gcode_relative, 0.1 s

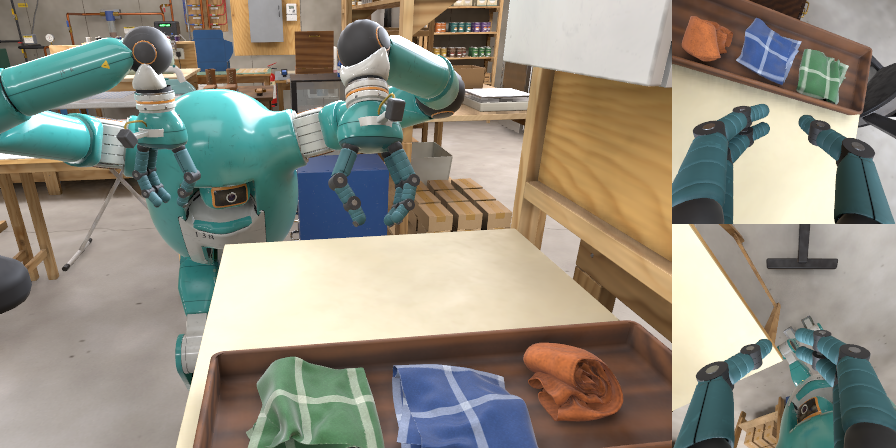R 406 -61 945, 0 1 -100, -50 -86 0, 25, tips 0 -22 145, 12 20 147, -12 21 147. L 649 237 985, 52 -4 -85, 14 -98 13, 32, tips 0 25 146, 12 -24 146, -12 -24 147. Base. Camera 1220 83 1219, -91 16 -39, 18 98 -1

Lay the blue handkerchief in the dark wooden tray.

M2
